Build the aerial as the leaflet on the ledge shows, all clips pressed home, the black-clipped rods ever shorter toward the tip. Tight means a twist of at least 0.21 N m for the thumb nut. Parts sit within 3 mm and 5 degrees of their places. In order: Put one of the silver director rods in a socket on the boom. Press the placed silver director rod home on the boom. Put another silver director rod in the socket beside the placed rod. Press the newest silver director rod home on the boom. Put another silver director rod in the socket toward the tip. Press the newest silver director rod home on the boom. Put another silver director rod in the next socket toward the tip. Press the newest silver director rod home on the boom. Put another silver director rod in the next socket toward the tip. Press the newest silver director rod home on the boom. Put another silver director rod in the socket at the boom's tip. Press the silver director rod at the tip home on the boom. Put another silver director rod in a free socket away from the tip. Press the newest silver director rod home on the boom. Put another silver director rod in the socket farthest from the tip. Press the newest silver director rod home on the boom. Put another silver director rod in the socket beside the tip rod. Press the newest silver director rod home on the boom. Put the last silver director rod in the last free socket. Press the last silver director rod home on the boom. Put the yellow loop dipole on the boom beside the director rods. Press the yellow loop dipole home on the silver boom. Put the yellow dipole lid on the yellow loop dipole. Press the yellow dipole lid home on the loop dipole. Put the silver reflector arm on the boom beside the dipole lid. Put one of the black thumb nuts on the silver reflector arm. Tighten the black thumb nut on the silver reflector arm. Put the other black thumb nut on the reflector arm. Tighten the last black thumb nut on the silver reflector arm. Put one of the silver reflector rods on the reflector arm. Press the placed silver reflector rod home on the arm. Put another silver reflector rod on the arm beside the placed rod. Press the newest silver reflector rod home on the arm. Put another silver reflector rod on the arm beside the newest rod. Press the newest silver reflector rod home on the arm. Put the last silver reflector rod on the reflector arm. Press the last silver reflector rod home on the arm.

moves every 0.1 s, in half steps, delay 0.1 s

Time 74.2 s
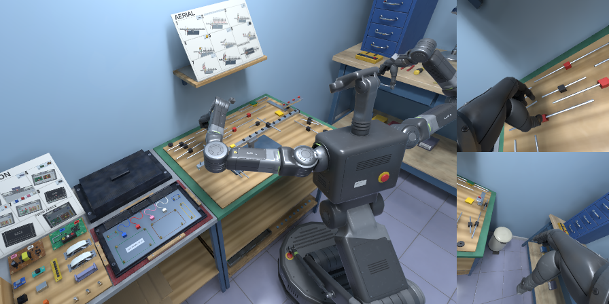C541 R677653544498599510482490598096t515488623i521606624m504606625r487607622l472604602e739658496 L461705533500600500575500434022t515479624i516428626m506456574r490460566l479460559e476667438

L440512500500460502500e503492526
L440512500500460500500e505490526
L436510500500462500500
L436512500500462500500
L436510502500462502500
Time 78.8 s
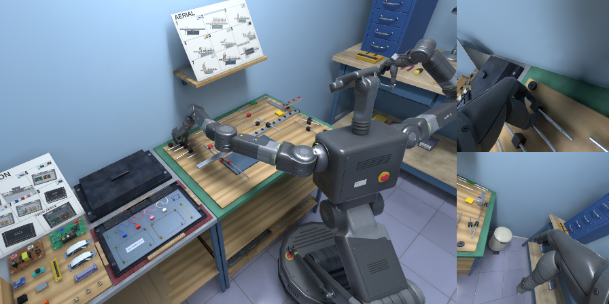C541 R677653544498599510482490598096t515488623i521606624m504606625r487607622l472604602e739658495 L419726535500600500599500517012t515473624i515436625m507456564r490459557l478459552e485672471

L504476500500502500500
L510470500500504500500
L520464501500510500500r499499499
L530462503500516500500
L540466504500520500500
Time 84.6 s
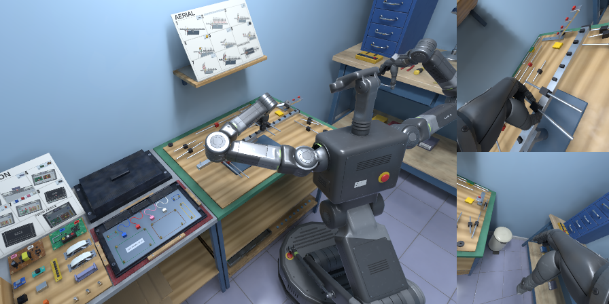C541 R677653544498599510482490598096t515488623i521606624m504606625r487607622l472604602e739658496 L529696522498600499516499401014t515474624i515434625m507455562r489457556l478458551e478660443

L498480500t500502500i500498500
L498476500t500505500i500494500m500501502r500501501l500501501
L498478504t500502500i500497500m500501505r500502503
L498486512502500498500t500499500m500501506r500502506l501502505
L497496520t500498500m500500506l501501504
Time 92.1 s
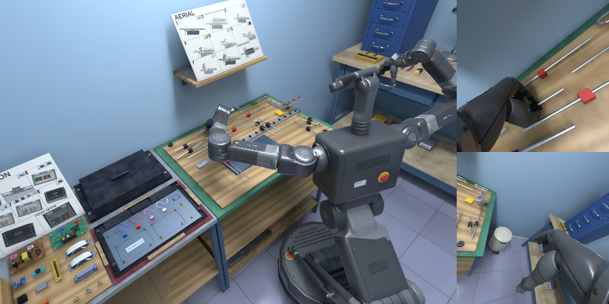C541 R677653544498599510482490598096t515488623i521606624m504606625r487607622l472604602e739658496 L468725554501600500561499421005t515468624i516440625m507456569r490460561l479461555e479670455

L512462500500510500500
L518460499500514500500m500500497r500499497l500499498
L526462501500520500500
L532468501500526500500m500500497l500499498
L540468502500530500500
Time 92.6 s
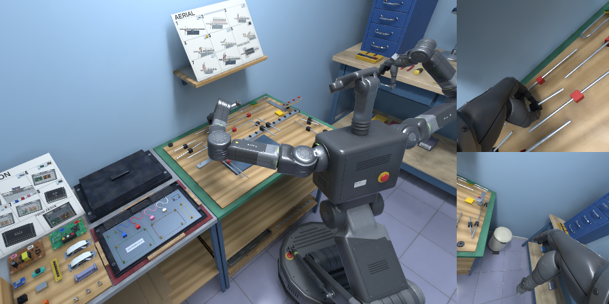C541 R677653544498599510482490598096t515488623i521606624m504606625r487607622l472604602e739658496 L472716554501600499551499414005t515468624i516440625m507456565r490459557l479460552e479668454

L546468502500532500500m500499498r499499499l500499499
L552466500500534500500
L560460500502536500500e502482500
L566450498502538500500r500498499l500499500e502482500
L570442495500540500500e504482508
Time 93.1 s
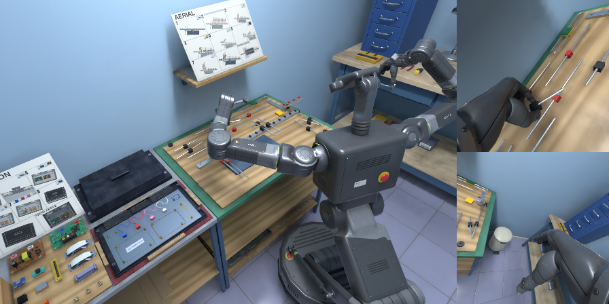C541 R677653544498599510482490598096t515488623i521606624m504606625r487607622l472604602e739658496 L486707555500600500522500402005t515468624i516440625m507455563r490458556l478459551e479666454

L572442491498538500500e504484508
L578436489500538500500
L581442483500538498500
L583446479500538498500
L583458471500538500500
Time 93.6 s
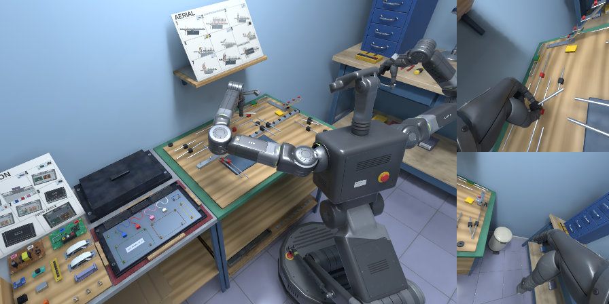C541 R677653544498599510482490598096t515488623i521606624m504606625r487607622l472604602e739658496 L508691552500600500483500401005t515468624i516440625m507455563r490457556l478458551e480660456

L583468467500538500500
L581480465500538498500
L577486465500538498500e502492504
L571494463498538498500
L565496466498538500500
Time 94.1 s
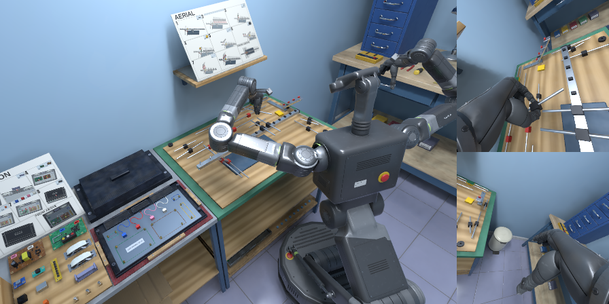C541 R677653544498599510482490598096t515488623i521606624m504606625r487607622l472604602e739658496 L527686545500600500454500411005t515468624i516440625m507455563r490457556l478458551e481659457

L559502468500536500500
L553504470500534498500
L545506474500530498500
L537508479500526500500
L529512481500522500500
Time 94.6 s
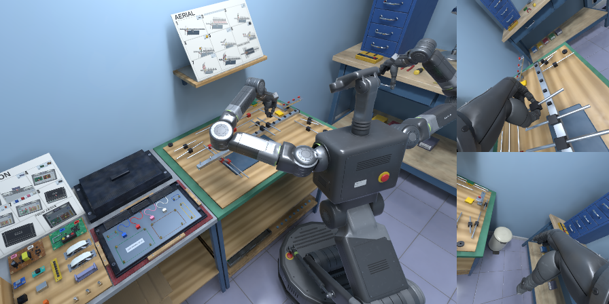C541 R677653544498599510482490598096t515488623i521606624m504606625r487607622l472604602e739658496 L542687538500600500429500430005t515468624i516440625m507455563r490457556l478458551e481660460

L523516485500516500500
L514516489500510498500
L506514494
L502508496
L500502498500500500500
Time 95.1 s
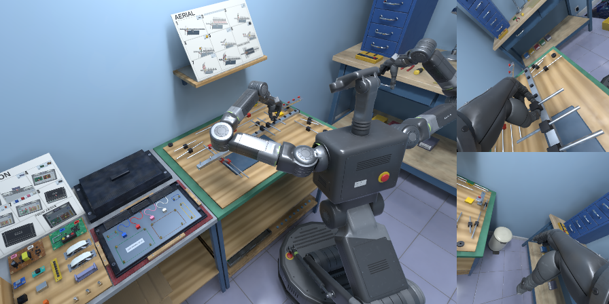C541 R677653544498599510482490598096t515488623i521606624m504606625r487607622l472604602e739658496 L546692535500600499422500438005t515468624i516440625m507455563r490457556l478458551e482662461

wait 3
L500498498
hold
L500502498502498502500
L500506498504496504500
L498508498e500496496
L498508498e500494496
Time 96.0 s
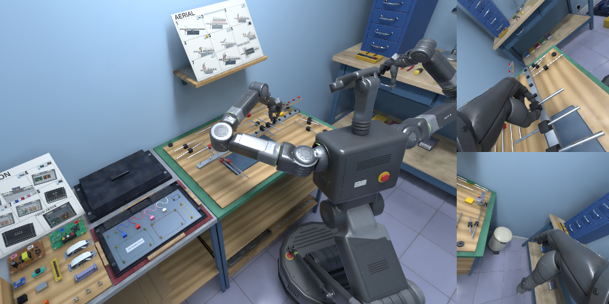C541 R677653544498599510482490598096t515488623i521606624m504606625r487607622l472604602e739658496 L546693535499600501423500437005t515468624i516440625m507455563r490457556l478458551e481662461

L500508498e500498498
L500508498
L500504498
L500506498
L500504498
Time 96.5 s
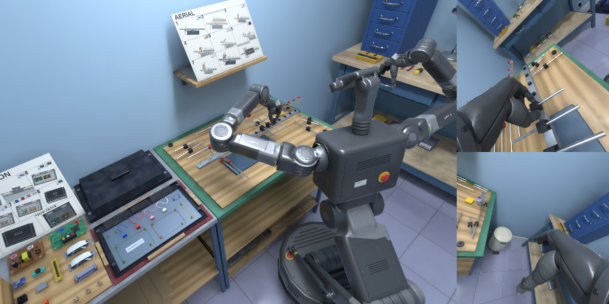C541 R677653544498599510482490598096t515488623i521606624m504606625r487607622l472604602e739658496 L546695535499600501423500436005t515468624i516440625m507455563r490457556l478458551e481662460

L500502498
hold
hold
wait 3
L498498498
Lt503488497i502511497
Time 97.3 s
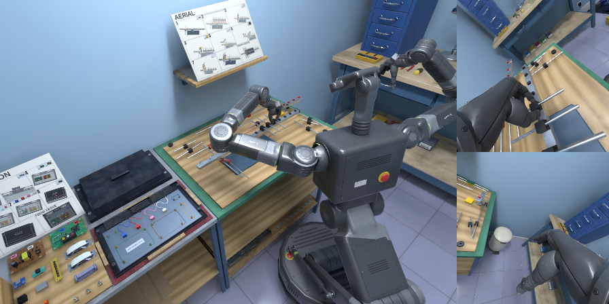C541 R677653544498599510482490598096t515488623i521606624m504606625r487607622l472604602e739658496 L546696535499600501423500436005t515468624i516440625m507455563r490457556l478458551e481662460

hold
hold
hold
L500500498t501492497i501509497
Lt500497499i500503499
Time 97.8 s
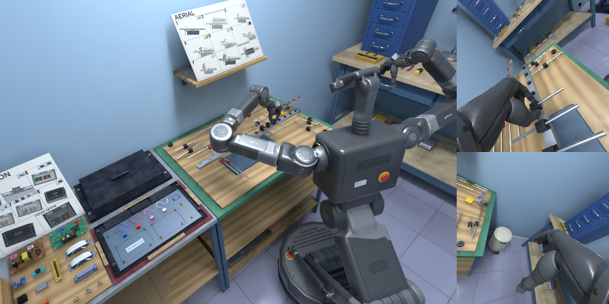C541 R677653544498599510482490598096t515488623i521606624m504606625r487607622l472604602e739658496 L546696535499600501423500436005t516467624i516439626m507455563r490457556l478458551e481662460

Lt500501500i500499500
L500494498t500501500i500499500
L500486498t500502500i500498500
L500478498t500502500i500498500
L500474498t500505500i500495500m500500502r500501501l500501501
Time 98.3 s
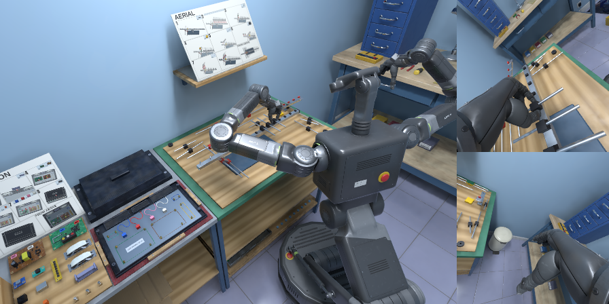C541 R677653544498599510482490598096t515488623i521606624m504606625r487607622l472604602e739658496 L546695535499600501423500436009t516470624i516437626m507455563r490457556l478458551e481662460

L502476500t500502500i500499500m500501505r500501502l500500503
L508486506m500502507r500502506l500501504
L512494510498500498500i499501500m499501507r500501504l501502506
L514498511m499500505r500501507
L512500510r500501505l500500502
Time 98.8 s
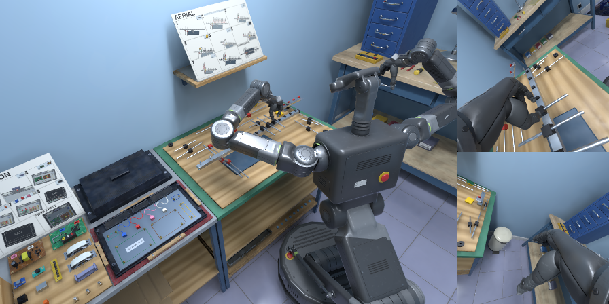C541 R677653544498599510482490598096t515488623i521606624m504606625r487607622l472604602e739658496 L548691537499600500423499436011t516472624i515434626m506457571r490459561l478460557e482660463

L508504506m500500502r500501503l500500502
L502506500m500500502r500500501
L500510498
L498514498t499500500l501501500
L500522500
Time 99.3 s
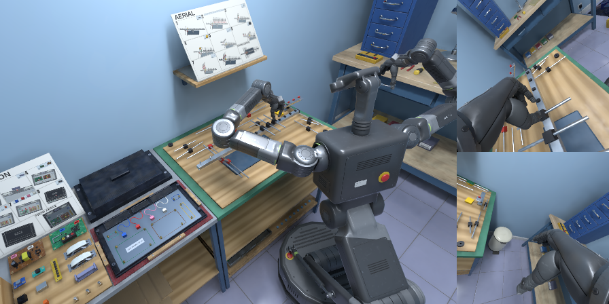C541 R677653544498599510482490598096t515488623i521606624m504606625r487607622l472604602e739658496 L549692538499600500423500436011t516472624i515434626m506457574r490460566l478460559e483661465

L498528500
L496534500t499499501
L494538498
L498540500498500498500
L504540502
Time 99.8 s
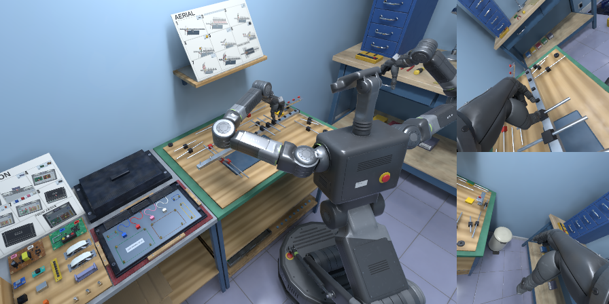C541 R678653543498599510482489598096t515488623i521606624m504606625r487607622l472604602e739658495 L549692538499600501423500436010t514471624i515434626m506457574r490460566l479461559e483661465

L502540508
L494540512t503499501
hold
Lt501496501
Lt499495500
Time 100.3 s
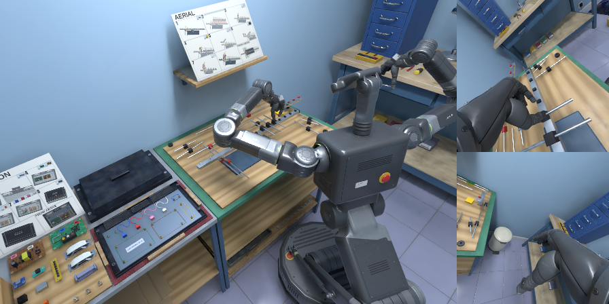C541 R678653544498599510482490598096t515488623i521606624m504606625r487607622l472604602e739658496 L550692539498600500423499436014t517475625i515434626m506457574r490460566l479461559e484661467

Lt499494500
L496540500t498494500
L496530496
L496516490t498493499
L496498492e491496480
L494480496t499497499i500499500
L484466499504492498500t500505500i500494500
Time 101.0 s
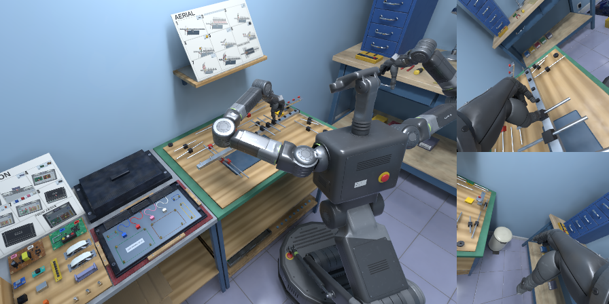C541 R677653544498599510482490598096t515488623i521606624m504606625r487607622l472604602e739658496 L549692538499600499423498436008t514469625i515434626m506457574r490460566l479461559e484660466

L470466499502482498500t500510500i500493500
L454478500502474498500t501509500
L442488500502468500500
L436498500500464500500
L434502500500462500500t500501500
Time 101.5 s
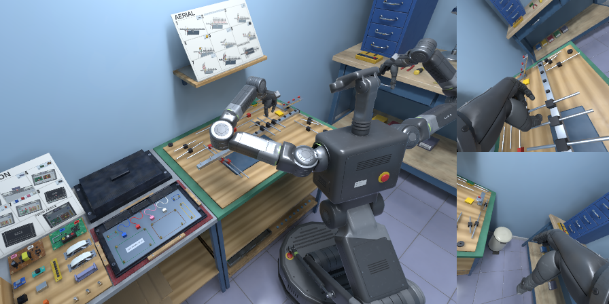C541 R677653544498599510482490598096t515488623i521606624m504606625r487607622l472604602e739658496 L539686539500600500438500422021t515478624i515427626m506457574r490460566l479461559e482659460

L434506500500462500500
L434506498500462500500e489502464
L434508498500462500500e491500464
L434506498500462502500
L434510496500462502500
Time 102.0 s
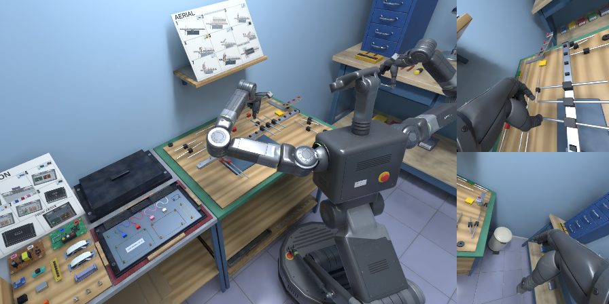C541 R677653544498599510482490598096t515488623i521606624m504606625r487607622l472604602e739658496 L521687539501600500469500405022t515479624i515427626m506457574r490460566l479461559e479660450

L434510495500462500500
L432512495500462500500
L434512495500462502500
L436512492500462502500
L436512492500460500500
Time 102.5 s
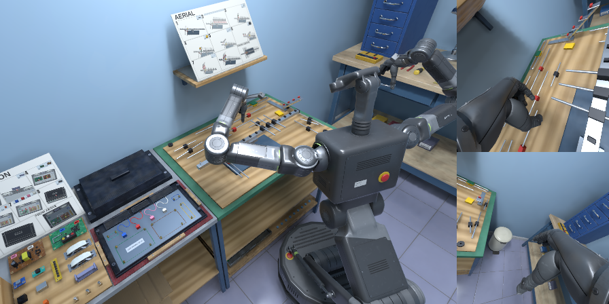C541 R677653544498599510482490598096t515488623i521606624m504606625r487607622l472604602e739658495 L502691537500600500507500400022t515479624i515427626m506457574r490460566l479461559e477663442

L436514492500462500500
L436516492500462500500
L436518492500462502500
L438518492500462502500
L440520492500462500500e498502492
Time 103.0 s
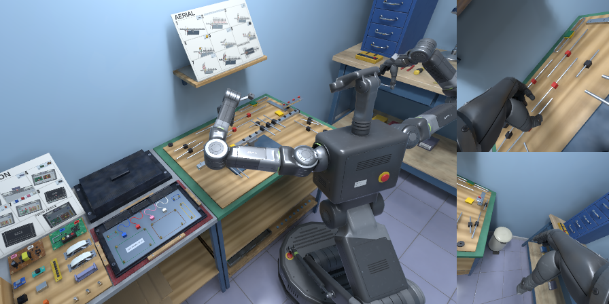C541 R677653544498599510482490598096t515488623i521606624m504606625r487607622l472604602e739658495 L486695536500600500537500407022t515479624i515427626m506457574r490460566l479461559e476665439

L440520494500462500500e498496496
L440520494500462502500
L440520494500462502500
L440522494500460500500
L442522494500462500500
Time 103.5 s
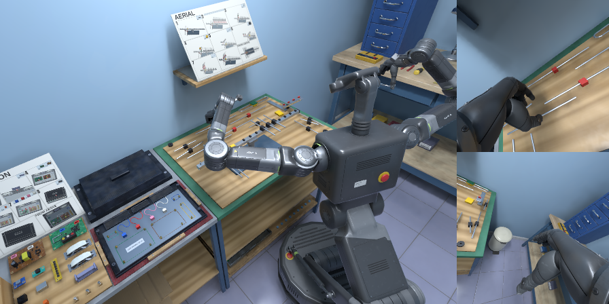C541 R677653544498599510482490598096t515488623i521606624m504606625r487607622l472604602e739658496 L470701534500600500567500426022t515479624i515427626m506457574r490460566l479461559e476665438

L442522494500462502500
L442520494500462502500
L442520494500462500500
L440518496500462500500
L440518494500462502500
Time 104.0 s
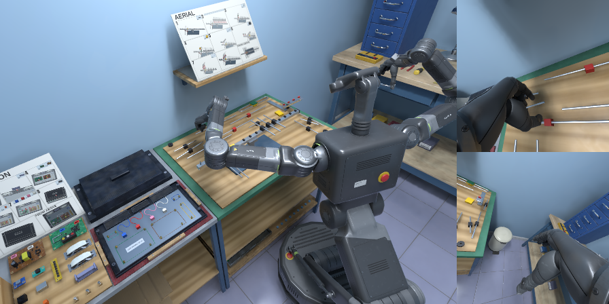C541 R677653544498599510482490598096t515488623i521606624m504606625r487607622l472604602e739658496 L454707533500600500589500454022t515479624i515427626m506457574r490460566l479461559e477666441

L440516494500462502500
L440514492500462500500e505494530
L440512494500462500500
L442510494500464502500
L446512494500466502500
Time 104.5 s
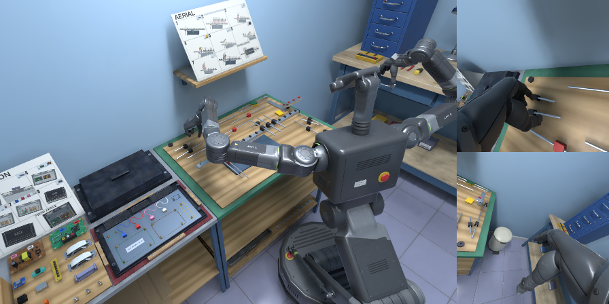C541 R677653544498599510482490598096t515488623i521606624m504606625r487607622l472604602e739658495 L438711531500600500599500487022t515479624i515427626m506457574r490460566l479461559e478666449

L452510494500470500500
L460510494500474500500
L468510495500478502500
L474510497500484502500
L482512497500488502500
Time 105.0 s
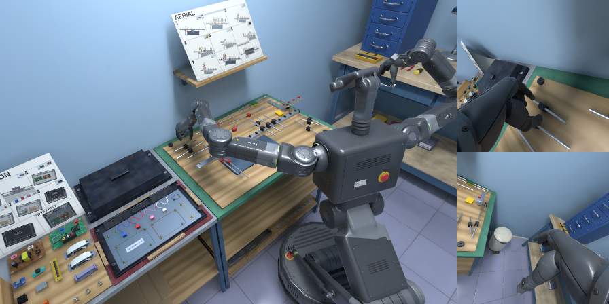C541 R677653544498599510482490598096t515488623i521606624m504606625r487607622l472604602e739658495 L427715530500600500599500512022t515479624i515427626m506457574r490460566l479461559e480667458

L490512496
L496506498500498500500
L500500498
hold
hold
hold
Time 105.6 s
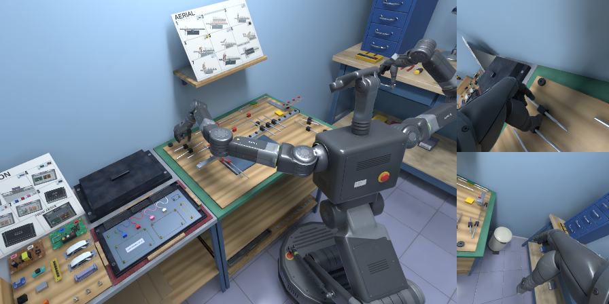C541 R677653544498599510482490598096t515488623i521606624m504606625r487607622l472604602e739658495 L425717530500600500599500515022t515479624i515427626m506457574r490460566l479461559e481668461

hold
L502506498
L504518498502498500500
L504524498
L504524498
L502520498
L502518498t500497500i500504500e500500500
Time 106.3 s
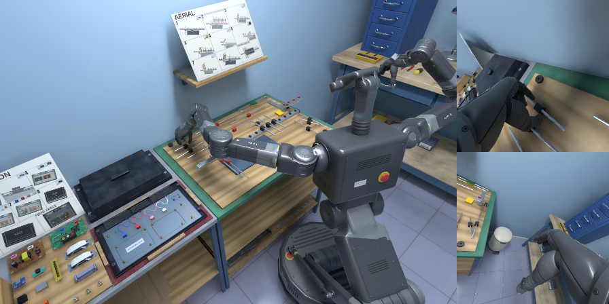C541 R677653544498599510482490598096t515488623i521606624m504606625r487607622l472604602e739658495 L425723530500600500599500516022t515479624i515427626m506457574r490460566l479461559e480671460

L500512498t500494500i500506500
L502508500i500506500
L502504498t500495500i500506500
Lt500496500i500506500
Lt500499499i500503499
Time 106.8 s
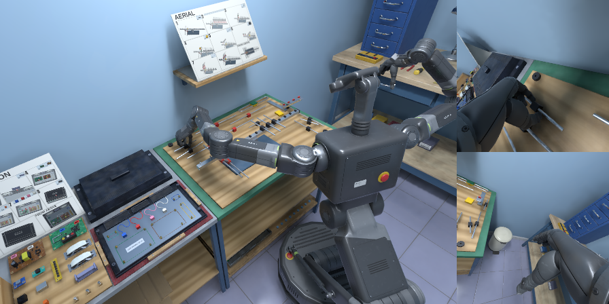C541 R677653544498599510482490598096t515488623i521606624m504606625r487607622l472604602e739658496 L425726530500600500599500516014t515474625i515433626m506457574r490460566l479461559e480671460

L500498498t501494499i501507498m500500499r500500499
Lt501489497i502511496m500500497r500500497l500500498
Lt501486496i502513496l501500497
Lm500500497r500500497
Lm500500497r500500497l501499497
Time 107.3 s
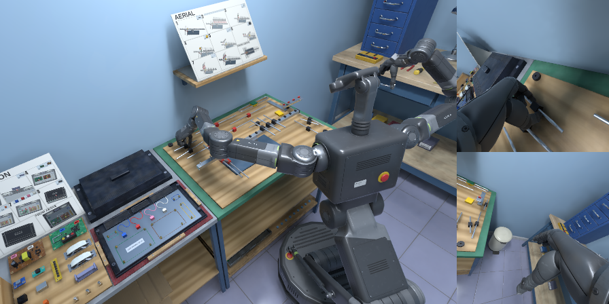C541 R677653544498599510482490598096t515488623i521606624m504606625r487607622l472604602e739658496 L425726530500600500599500516011t515473624i516436625m506457571r490460563l479461557e480671460

Lt501487497m500500497r500500497
L502496498m500500497r500500497l500500498
Lm500500497r500499497l500500498
hold
Lm500500497r500499498l500499498
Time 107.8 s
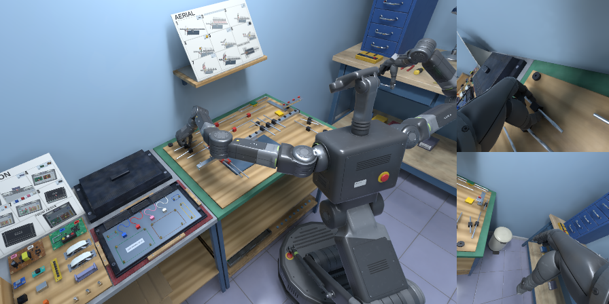C541 R677653544498599510482490598096t515488623i521606624m504606625r487607622l472604602e739658496 L425726530500600500599500516012t515473624i516436625m506456567r490459559l479460553e480671460

hold
L502494500
L502490500i501512497m500499498r499499499l500499499
L504484500500502500500
L506476498
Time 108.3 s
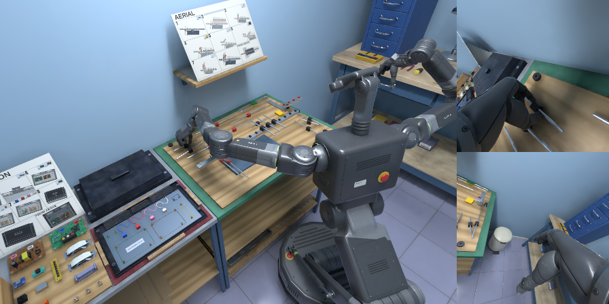C541 R677653544498599510482490598096t515488623i521606624m504606625r487607622l472604602e739658496 L425725530500600500599500516012t515472624i515435625m506456563r490458557l478459551e480670460

L514468499500504500500t502486496i502513496m500499500r500498499l500499500
L526462501500508500500
L542462502500514500500
L556464504500520500500
L570468503500524500500
